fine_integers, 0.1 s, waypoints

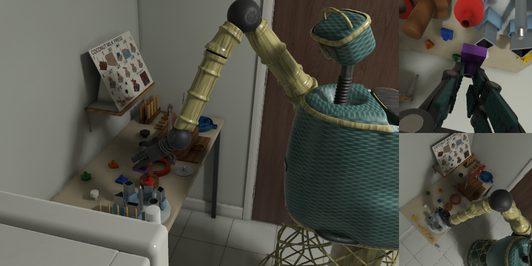R 765 -35 205, 73 -26 -63, 34 94 0, 16. Camera 426 1236 1005, 7 -88 -46, -100 -9 2
76529,-3540,20519,3907,22254,-1842,1594

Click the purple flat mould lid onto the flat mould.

76380,9831,17258,3576,22355,-1606,839
